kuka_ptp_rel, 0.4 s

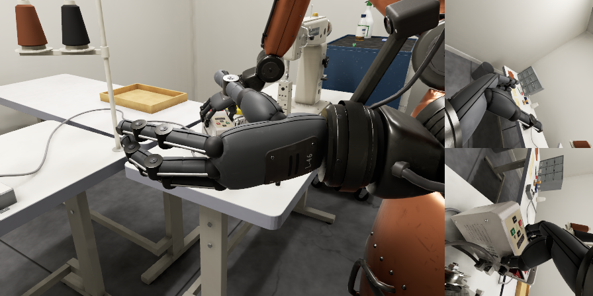R joints 50 28 -15 118 -44 -32 -32, 321 -584 147, 4 -52 -85, 100 9 0, 48, tips 16 10 105, 18 71 105, 3 70 106, -11 70 102. L joints -37 35 -26 140 -8 -74 106, 492 -2 389, 52 -83 17, -84 -47 28, 81, tips 13 10 103, 18 -89 104, 3 -89 105, -11 -90 102. Torso joints 155. Camera 524 257 471, -23 -88 -42, -97 25 1

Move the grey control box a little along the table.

R: PTP_REL {A1 -14.18, A2 0.63, A3 -6.93, A4 10.40, A5 31.78, A6 -6.34, A7 -13.84}
R: GRIP(33.6)
R: SET_thumb({thumb_x -1.9, thumb_y -0.3, thumb_z -0.9})
R: SET_ring({ring_x 0.8, ring_y -1.0, ring_z 0.6})
L: PTP_REL {A1 -0.04, A2 0.02, A3 0.02, A4 -0.01, A5 0.07, A6 0.02, A7 -0.03}
